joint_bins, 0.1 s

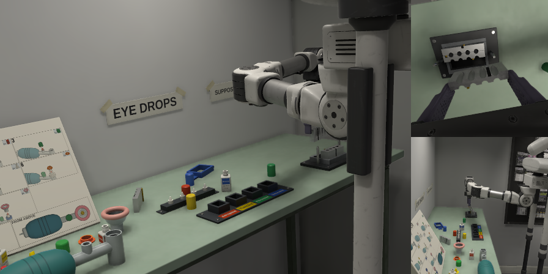R joints 7 94 86 80 86 96 87, 641 -432 122, -2 2 -100, -9 100 2, 89. Torso joints 656. Base. Camera -300 870 485, 73 -64 -23, -67 -74 -8

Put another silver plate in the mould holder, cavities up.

133 126 130 124 130 126 131 181 128 128 128 128
